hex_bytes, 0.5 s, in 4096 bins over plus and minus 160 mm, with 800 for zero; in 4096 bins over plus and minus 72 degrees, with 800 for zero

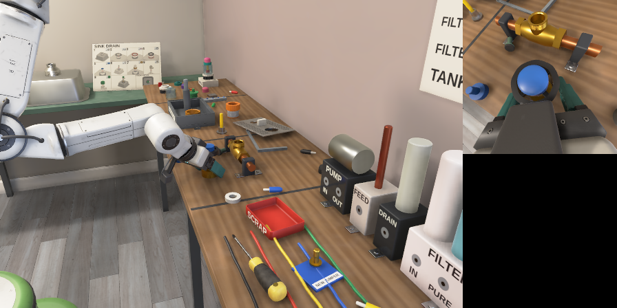R -69 477 950, 43 71 56, 80 0 -60, 70. Camera 497, -1 41 91, 100 1 0

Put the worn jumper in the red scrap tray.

8E88006DA80080080041C
